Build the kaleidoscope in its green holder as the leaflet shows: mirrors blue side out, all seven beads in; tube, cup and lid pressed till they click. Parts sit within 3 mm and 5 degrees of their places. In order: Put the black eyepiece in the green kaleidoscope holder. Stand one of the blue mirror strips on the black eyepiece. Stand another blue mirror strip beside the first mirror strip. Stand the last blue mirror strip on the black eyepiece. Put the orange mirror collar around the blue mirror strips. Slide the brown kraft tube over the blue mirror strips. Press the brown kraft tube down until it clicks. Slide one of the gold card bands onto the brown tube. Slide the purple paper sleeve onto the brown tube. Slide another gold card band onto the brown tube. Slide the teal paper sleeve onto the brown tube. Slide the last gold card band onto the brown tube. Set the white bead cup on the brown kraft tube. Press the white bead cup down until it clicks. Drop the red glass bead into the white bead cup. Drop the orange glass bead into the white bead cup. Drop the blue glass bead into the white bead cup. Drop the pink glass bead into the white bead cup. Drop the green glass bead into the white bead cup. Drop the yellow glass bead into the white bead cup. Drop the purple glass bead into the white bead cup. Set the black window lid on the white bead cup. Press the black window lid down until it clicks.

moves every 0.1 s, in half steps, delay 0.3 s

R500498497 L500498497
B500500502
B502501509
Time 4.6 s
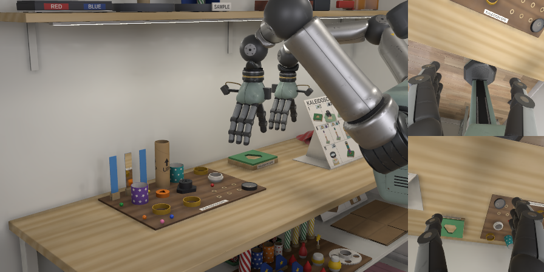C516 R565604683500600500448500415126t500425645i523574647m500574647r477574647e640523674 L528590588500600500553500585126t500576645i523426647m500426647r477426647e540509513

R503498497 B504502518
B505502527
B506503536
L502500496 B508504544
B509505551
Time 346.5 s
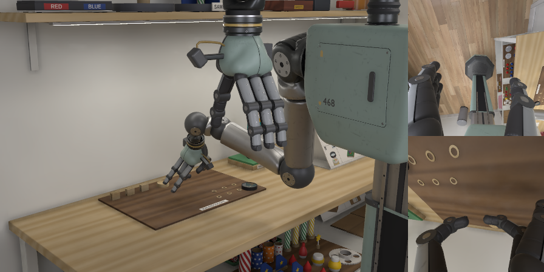C516 R484646655495589545426527438024t500479629i523603629m500520631r477603629e560620590 L512551441500600500448500586126t500576645i523426647m500426647r477426647e584470418

R452488503491456479500
R452488501491456481500
R454488501491458483500
R454488503489456483500
R452488503489456483500
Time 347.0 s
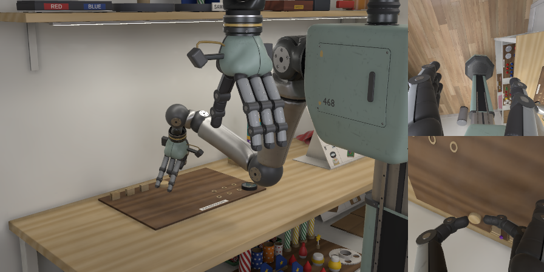C516 R470644656498594535464532412024t500479629i523603629m500520631r477603629e538618590 L512551441500600500448500586126t500576645i523426647m500426647r477426647e585470418

R452488501490456485500
R454488501490456487500
R454488503490454487500
R454488503488456488500
R452488501488456490500
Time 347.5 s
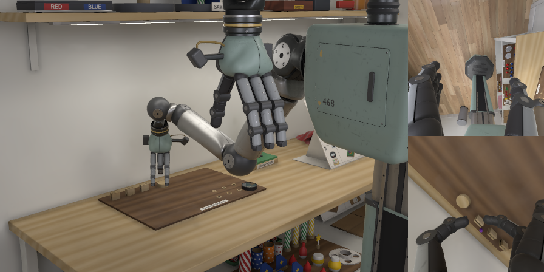C516 R456642656500597525509525403024t500479629i523603629m500520631r477603629e520610594 L512551441500600500448500586126t500576645i523426647m500426647r477426647e585470418

R452488501488454490500
R452490503489454492500
R452494503489454494500
R456518501489458494500
R462556500489464496500
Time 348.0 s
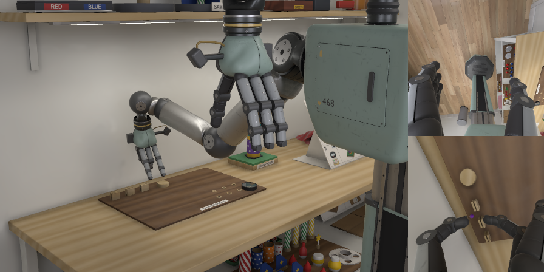C516 R442639657503599514552511415024t500479629i523603629m500520631r477603629e506599601 L512551441500600500448500586126t500576645i523426647m500426647r477426647e585470418

R476580502491474497500
R494578501496488501500
R502556500
R504526499
R502502500
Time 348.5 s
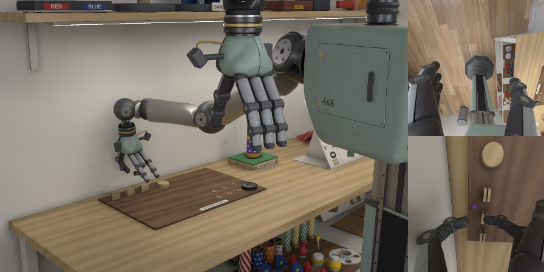C516 R430649657506600505579499439024t500479629i523603629m500520631r477603629e500584614 L512551441500600500448500586126t500576645i523426647m500426647r477426647e585470418

hold
hold
hold
hold
hold
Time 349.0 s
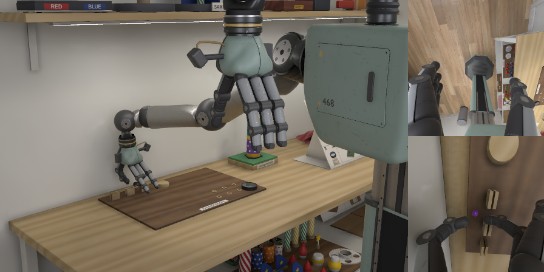C516 R430657657505600505580499440024t500479629i523603629m500520631r477603629e501583615 L512551441500600500448500586126t500576645i523426647m500426647r477426647e585470418

R504494497
hold
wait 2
R506510501500506500500
R507524505500512500500
R504528501500512500500
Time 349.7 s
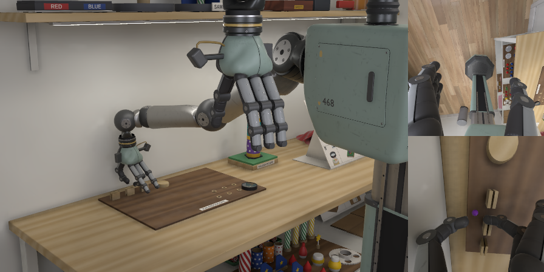C516 R430657657505600505580499440024t500479629i523603629m500520631r477603629e501583615 L512551441500600500448500586126t500576645i523426647m500426647r477426647e585470418

R502520498500508502500
R501510496
hold
R504500497r500501499
hold
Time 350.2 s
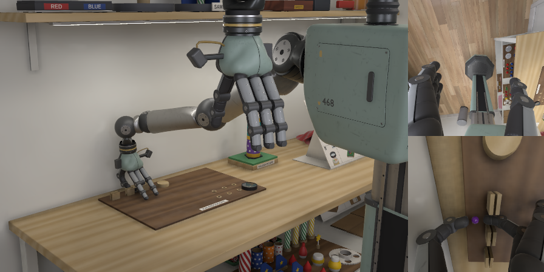C516 R430663658505600504574499433024t500479629i523603629m500520630r477603629e501583616 L512551441500600500448500586126t500576645i523426647m500426647r477426647e585470418

hold
Rt500503500m500497500r500499500
Rt500505500m500495500
hold
Rt500504500m500496500
R502500500502500500500t500503500m500496500
Rt500503500m500496500
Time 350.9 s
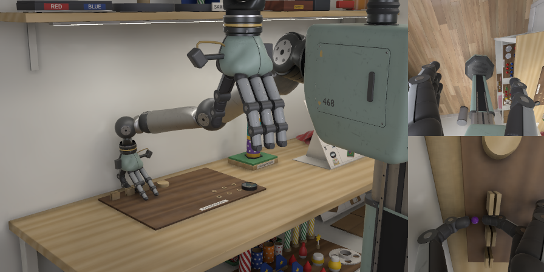C516 R430663657505600504575499433018t500481629i523603629m500517630r477602630e501583615 L512551441500600500448500586126t500576645i523426647m500426647r477426647e585470418

Rt500503500r500501499
R504500497t500501500m500500501
Rt500500499i500498501m500498499
Rt500502498i500494505m500494497r500497503
Ri500494505r500493506
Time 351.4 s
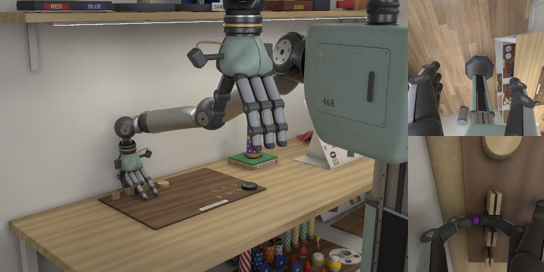C516 R430663657505600505575499433010t500485629i523603629m500513630r477601630e501582616 L512551441500600500448500586126t500576645i523426647m500426647r477426647e585470418

Rt500503499i500494505r500491507
R502494500t500504499i500494505m500495498
R502482500i500494505
R502474502i500493505
R504470501i500493504m500494497r500493505
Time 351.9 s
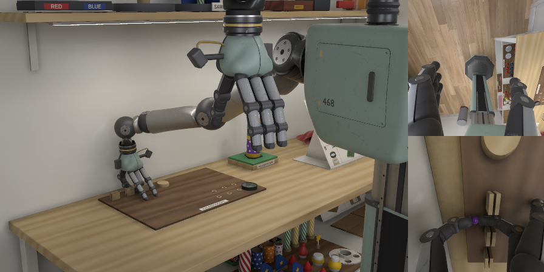C516 R431663657506600504575498433008t500485628i523597634m500511630r477600632e501582615 L512551441500600500448500586126t500576645i523426647m500426647r477426647e585470418

R506474501i500494504r500493504
Ri500493504r500493504
Ri500493504r500493504
Ri500496502r500493504
R502496500i500497501r500493504
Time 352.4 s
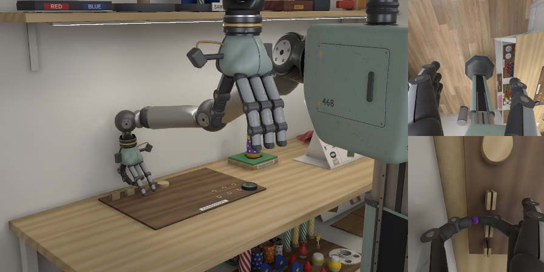C516 R431657658505600505575500433008t500485629i523588640m500511630r477588640e502584615 L512551441500600500448500586126t500576645i523426647m500426647r477426647e585470418

Ri500497501r500495502
hold
R510492502502506502500i500497501r500498501
R522484511504518501500
R534476521509532503500
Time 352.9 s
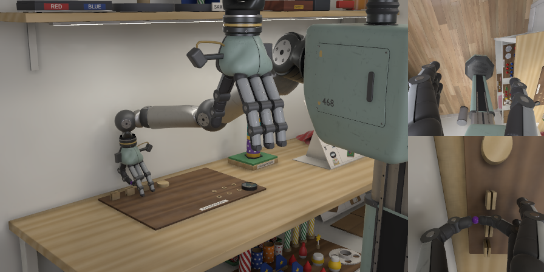C516 R431657658505600505575500433008t500485629i523580644m500511630r477579645e502583616 L512551441500600500448500586126t500576645i523426647m500426647r477426647e585470418

R543470530513542504500e530542487
R550468533513546504500
R552466533513548506500
R552466533515546508500
R550468533515546508500
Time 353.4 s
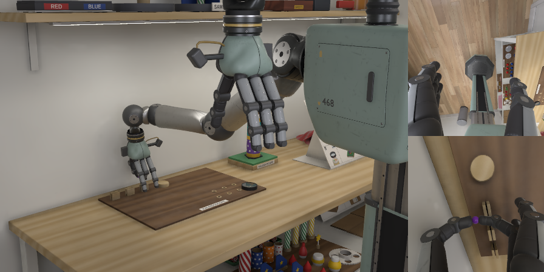C516 R438652664505599511554507416008t500485629i523578645m500511630r477578645e507590614 L512551441500600500448500586126t500576645i523426647m500426647r477426647e585470418

R548468533513546508500
R550466535514548510500
R550466535514546510500
R550466535514546512500
R550468533514544514500
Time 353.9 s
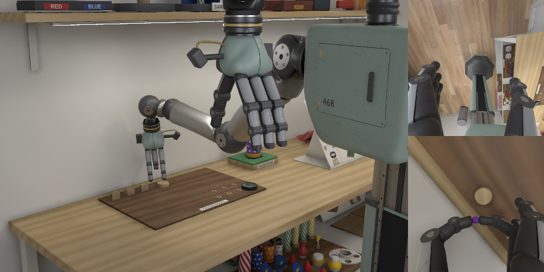C516 R451644674505597522512521403008t500485629i523578645m500511630r477578645e516599611 L512551441500600500448500586126t500576645i523426647m500426647r477426647e585470418

R550468533514544514500
R550466535514544514500
R550468533515544516500
R548468533515544518500
R548466535515544518500
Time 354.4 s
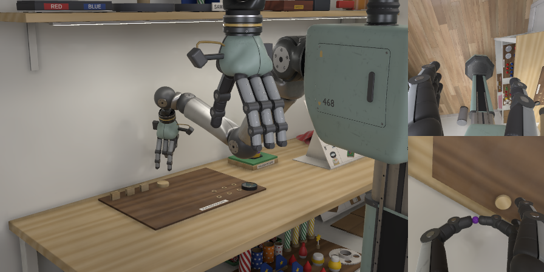C516 R465635684505594533467533411008t500485629i523578645m500511630r477578645e526604612 L512551441500600500448500586126t500576645i523426647m500426647r477426647e585470418

R550468535515544518500
R550468533515542520500
R550468533514542522500
R550468535514542522500
R548470535514540522500
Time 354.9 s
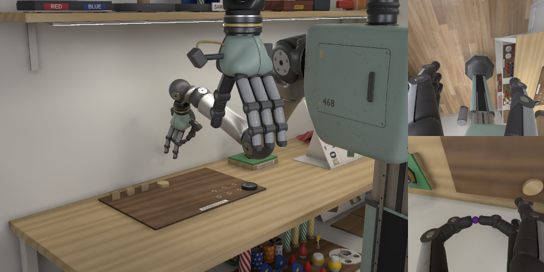C516 R478627694506590544429534439008t500485629i523578645m500511630r477578645e536606615 L512551441500600500448500586126t500576645i523426647m500426647r477426647e585470418

R545470532514538522500
R547470531514540524500
R545472532514540524500
R545472532512540526500
R543474530512538526500
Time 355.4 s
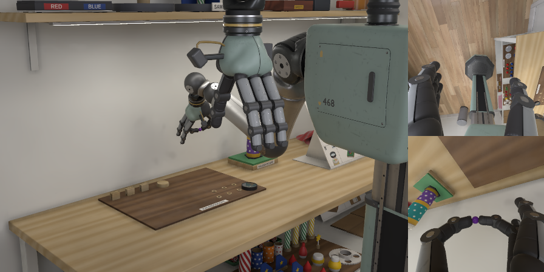C516 R491618703506585553406522476008t500485629i523578645m500511630r477578645e547605618 L512551441500600500448500586126t500576645i523426647m500426647r477426647e585470418

R541476528512538526500
R540476526510538529500
R540478526508538529500
R536480527508538529500
R536482525508538529500
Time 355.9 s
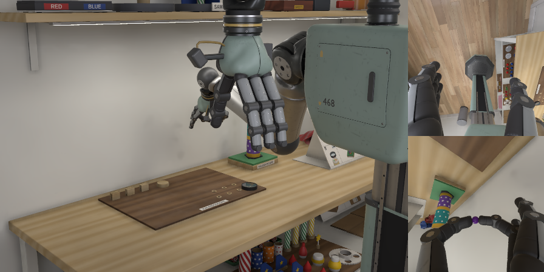C516 R502611712507580560401498514008t500485629i523578645m500511630r477578645e556604621 L512551441500600500448500586126t500576645i523426647m500426647r477426647e584470418

R536484523508538529500
R534484523508538529500
R534484523508538529500
R532486521507538529500
R529488520507538529500
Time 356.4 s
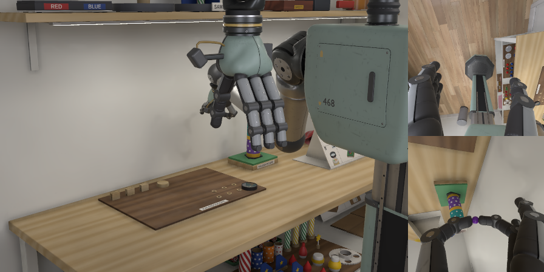C516 R512607719508577564417469547008t500485629i523578645m500511630r477578645e560602623 L512551441500600500448500586126t500576645i523426647m500426647r477426647e584470418

R527488518507538529500
R527490518505536530500
R527490518505536532500
R525492516505538532500
R524494514505538530500
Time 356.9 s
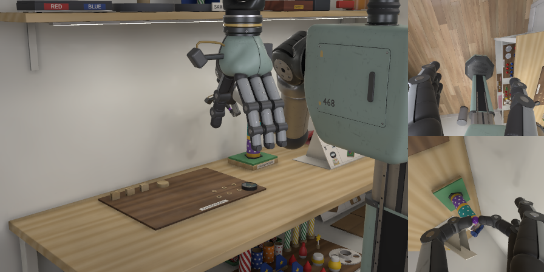C516 R519603725510575565452447569008t500485629i523578645m500511630r477578645e563600625 L512551441500600500448500586126t500576645i523426647m500426647r477426647e584470418

R522494515505540530500
R522494515505540530500
R522496515504538528500
R520498513502538528500
R518498511503540530500
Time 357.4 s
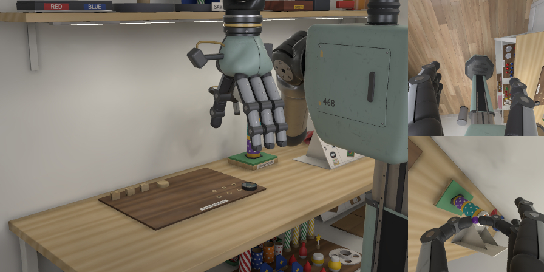C516 R525602730512576564497435576008t500485629i523578645m500511630r477578645e562598627 L512551441500600500448500586126t500576645i523426647m500426647r477426647e584470418

R518498509503540530500
R518500509502540528500
R516502510504540526500
R516502510504540526500
R516502510502540526500
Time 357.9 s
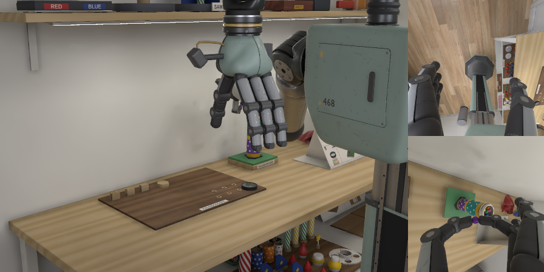C516 R530602733515578561543439567008t500485629i523578645m500511630r477578645e560595630 L512551441500600500448500586126t500576645i523426647m500426647r477426647e584470418

R514500510502542526500
R515502508504542526500
R515502508504542526500
R516502510504542526500
R514502510506542525500
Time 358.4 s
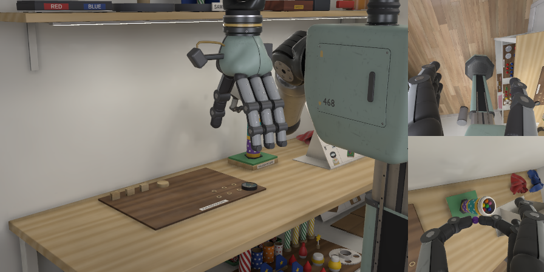C516 R534603736519580557578453541008t500485629i523578645m500511630r477578645e558591634 L512551441500600500448500586126t500576645i523426647m500426647r477426647e584470418

R515502508506544523500
R515502508504542524500
R516502510506542523500
R514502510506544523500
R515502508505544521500
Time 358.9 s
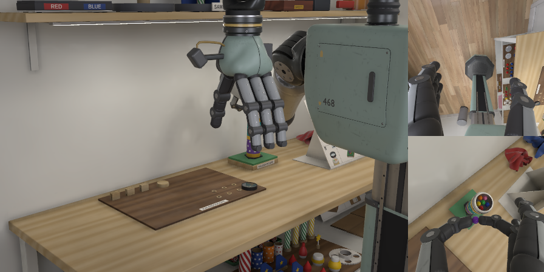C516 R537604738522582552596473502008t500485629i523578645m500511630r477578645e554587637 L512551441500600500448500586126t500576645i523426647m500426647r477426647e584470418

R515502508507544521500
R513506508507538517500
R511518506504530514500
R509518505503518510500
R504508501503508504500
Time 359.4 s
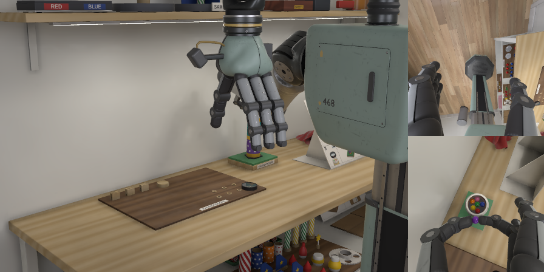C516 R541606741525584547592494461008t500485629i523578645m500511630r477578645e548581640 L512551441500600500448500586126t500576645i523426647m500426647r477426647e584470418

hold
hold
hold
hold
R511502504
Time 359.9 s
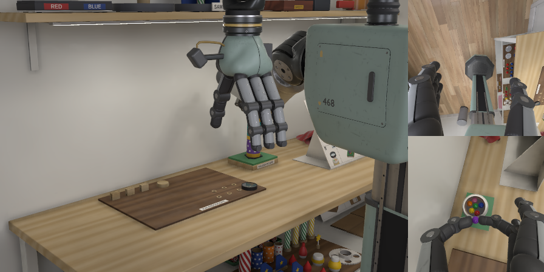C516 R542609742526585546587500450008t500485629i523578645m500511630r477578645e544580640 L512551441500600500448500586126t500576645i523426647m500426647r477426647e584470418

R518504511
R520506513
R518506511
R511502506
hold
hold
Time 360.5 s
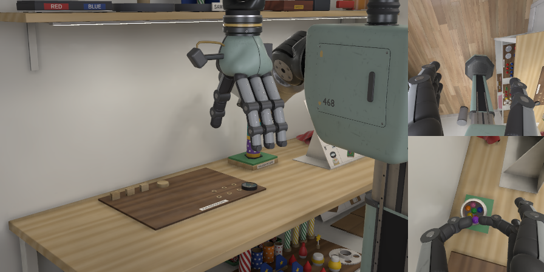C516 R544610744526585546587500450008t500485629i523578645m500511630r477578645e543580640 L512551441500600500448500586126t500576645i523426647m500426647r477426647e584470418

hold
Rt500502499m500497498
Rt500500501m500499500
Rt500499500m500501500
hold
Rt500499499m500501499
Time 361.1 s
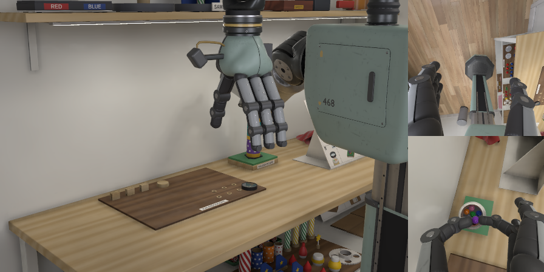C516 R545610745526585546587500450008t500485629i523578645m500512630r477578645e543580640 L512551441500600500448500586126t500576645i523426647m500426647r477426647e584470418

Rt500498499m500501499
Rt500494500i500502499m500506500r500502499
Rt500493500i500512494m500507500r500513493
Rt500496500i500517491r500517490
Rt500498500i500514492r500517489
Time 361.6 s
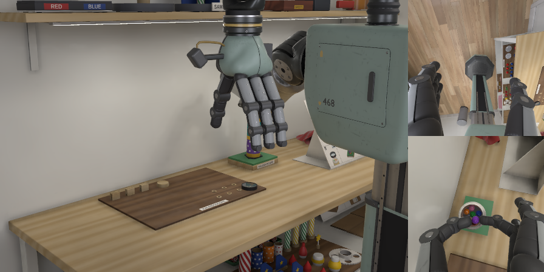C516 R545611745526585546587500450012t500483628i523578645m500513630r477578645e543580640 L512551441500600500448500586126t500576645i523426647m500426647r477426647e584470418

Ri500512491r500511492
Ri500508493r500509493
R501488496i500508494m500500501r500506495
R498468488
R493458479
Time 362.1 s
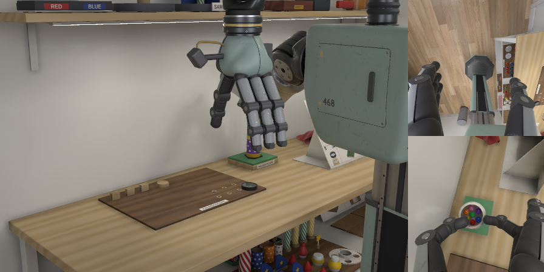C516 R545611745526585546587500450024t500478628i523596635m500520630r477597634e543580640 L512551441500600500448500586126t500576645i523426647m500426647r477426647e584470418

R487462470i500501499r500503498e536492509
R488474472e537496506
R496488484r500502498
Rr500501499
hold
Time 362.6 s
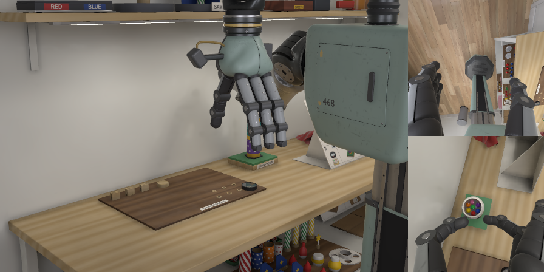C516 R543602740527584547587500450024t500478629i523602629m500520631r477601631e548578642 L512551441500600500448500586126t500576645i523426647m500426647r477426647e584470418

hold
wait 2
Rt500488509i500501499m500497503r500489508
Rm500505504r500484512
Rt500489508m500506504r500484511
Rt500494504m500508504r500483510
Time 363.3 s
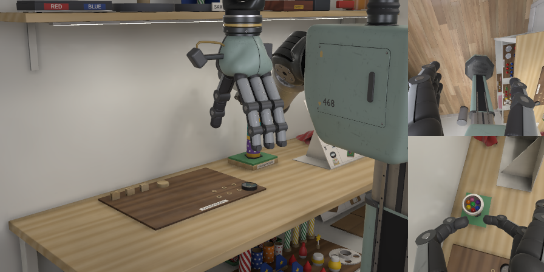C516 R542602739526585546587500450024t500478629i523603629m500520631r477603629e551578642 L512551441500600500448500586126t500576645i523426647m500426647r477426647e584470418

Rt500497503m500506504r500482509
Rt500498502m500505504r500482508
Rm500505504r500481507
Rm500505503r500481506
Rm500505503r500481504
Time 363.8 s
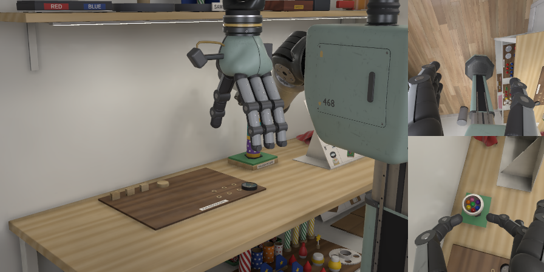C516 R542602739526585546587500450043t500466638i523604628m500527637r477580644e551578642 L512551441500600500448500586126t500576645i523426647m500426647r477426647e584470418

Rt500498501m500505503r500481503
Rt500496503m500505503r500481502
Rt500493504m500505503r500481501
R506498499t500492503m500506502r500481500
R522492501504494501500t500494502m500506502r500481498
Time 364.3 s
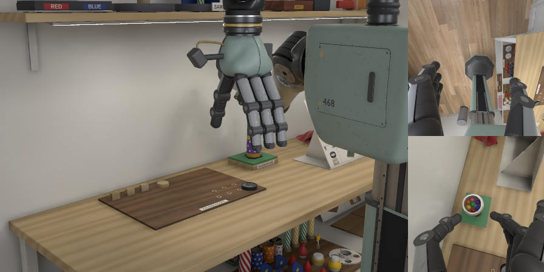C516 R542602739526585546587500450053t500464641i523604628m500534642r477552653e551578642 L512551441500600500448500586126t500576645i523426647m500426647r477426647e584470418

R545486501509486503500m500505502r500481497e535538478
R566486496514480502500r500481496
R575490485518476501500r500482495
R565506462520474501500r500482494
R547524438520474499500r500483493
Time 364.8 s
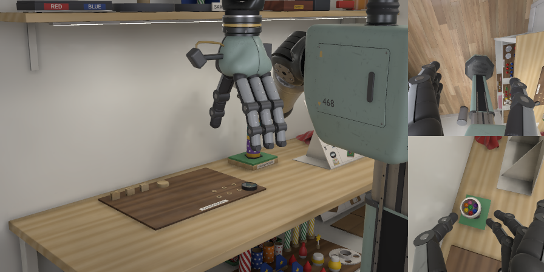C516 R547601740523583550589502455070t500455645i523604628m500543646r477524652e555582640 L512551442500600500448500586126t500576645i523426647m500426647r477426647e585470418

R518542418516480496500r500483492
R492554408512484496500r500484491
R476562407510488497500r500488492
R468562410506490497500r500492493
R466564408504490497500r500495494
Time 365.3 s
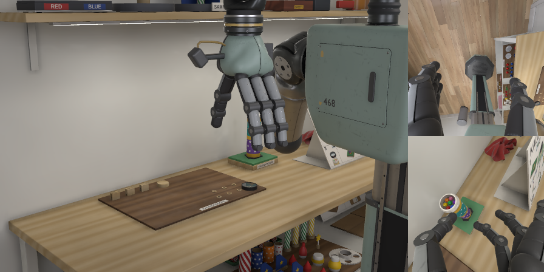C516 R560604727510574567597507477073t500454645i523604628m500544647r477498644e558605619 L512551441500600500448500586126t500576645i523426647m500426647r477426647e584470418

R464562408504492497500r500496495
R463562406504492497500r500497495
R466564408504492497500r500497495
R466562410505492495500r500497495
R464562410505492495500r500498495
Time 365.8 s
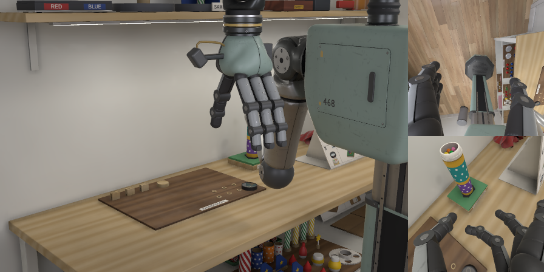C516 R550622702505569572599505488073t500454645i523604628m500544647r477484633e546620586 L512551441500600500448500586126t500576645i523426647m500426647r477426647e584470418

R464564408506492497500r500498495
R467560414504492497500r500498495e481464373
R473550427504494497500r500498495e458454399
R480536446504496497500r500499495e453458430
R490522471r500499495e470476464
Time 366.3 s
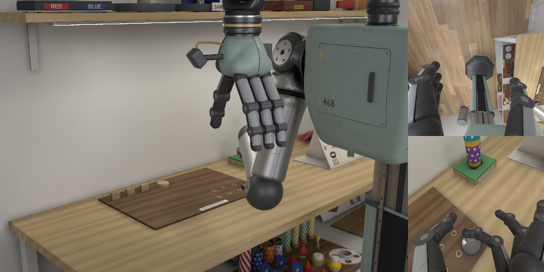C516 R539639676502566575600501496073t500454645i523604628m500544647r477480625e535619547 L512551441500600500448500586126t500576645i523426647m500426647r477426647e584470418

Rr500499495e488490490
Rr500499494
Rr500499494
Rr500499494
Rr500500494
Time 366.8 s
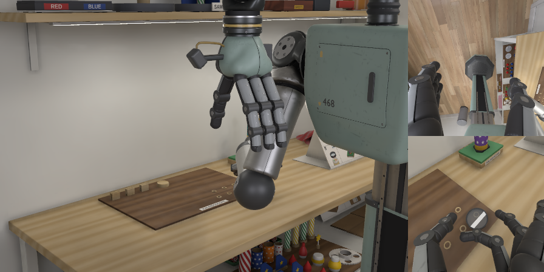C516 R534647664500564577600500500073t500454645i523604628m500544647r477478617e527611531 L512551441500600500448500586126t500576645i523426647m500426647r477426647e585470418

Rr500500494
Rr500500494
Rr500500494
Rr500500494
R502500502r500501494
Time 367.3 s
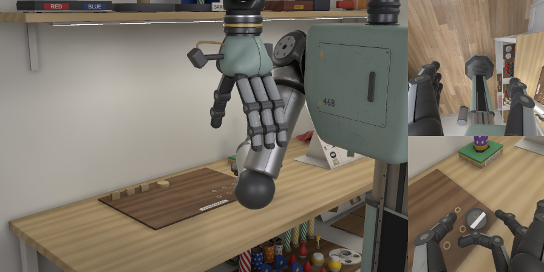C516 R534647664500564577600500500073t500454645i523604628m500544647r477477608e527611531 L512551441500600500448500586126t500576645i523426647m500426647r477426647e584470418

Rr500501495
R500500502
hold
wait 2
R503516504
R501532506
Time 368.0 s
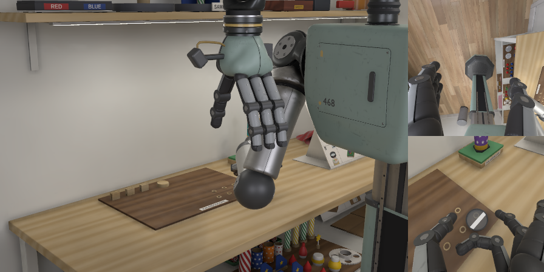C516 R534648665500564577600500500073t500454645i523604628m500544647r477478598e526611532 L512551441500600500448500586126t500576645i523426647m500426647r477426647e584470418

R501536506
R503536504
R503532504
R502528502
R502516500
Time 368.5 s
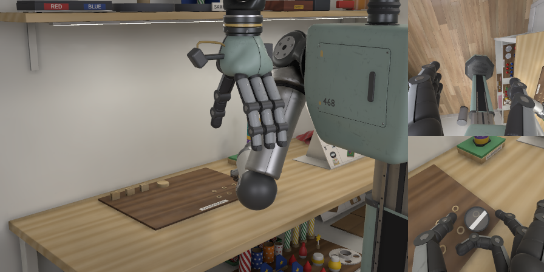C516 R534654666500564577600500500073t500454645i523604628m500544647r477478598e528612532 L512551441500600500448500586126t500576645i523426647m500426647r477426647e584470418

hold
hold
Rt500508500m500493500
hold
Rm500493500
Rt500504500m500494500
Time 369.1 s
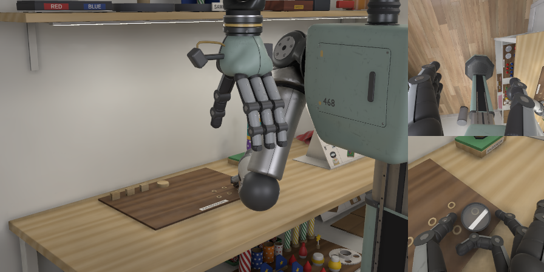C516 R534659666500564577600500500072t500454645i523604628m500544647r477478598e530612533 L512551441500600500448500586126t500576645i523426647m500426647r477426647e584470418

Rm500494500
Rm500494500
Rm500494500
Rt500501500m500494500
Rt500502500m500493499
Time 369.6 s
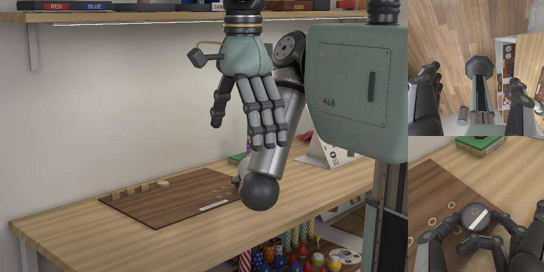C516 R534659666500564577600500500055t500461645i523604628m500535647r477478598e530612533 L512551441500600500448500586126t500576645i523426647m500426647r477426647e584470418

Rt500503500m500493499
Rt500505499m500493499
Rt500506499
R502496502t500507499
R503474504t500507499
R508450511
R524434537502498502500
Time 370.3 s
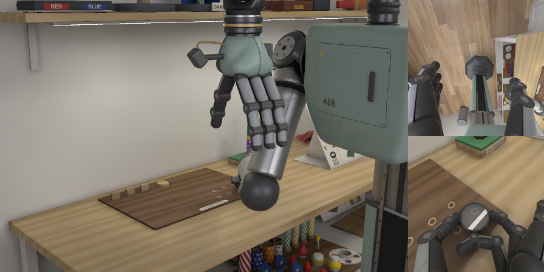C516 R534659666500564577600500500052t500461645i523604628m500531647r477478598e530612533 L512551441500600500448500586126t500576645i523426647m500426647r477426647e584470418

R542428564506498501500
R551426579506500501500
R553424585506500501500
R551428581506498501500
R551428579506498501500
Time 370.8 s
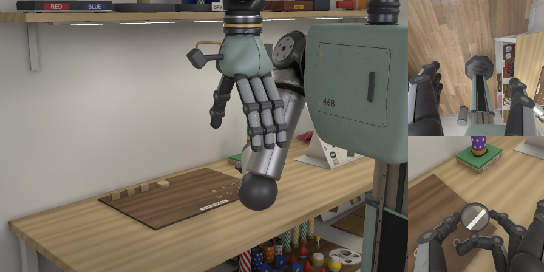C516 R539646674499562578600500501052t500462645i523604628m500532647r477478598e530615540 L512551441500600500448500586126t500576645i523426647m500426647r477426647e584470418

R553426579508500501500
R553422581508500501500
R545426584504500501500
R532430588
R506432594494500501500
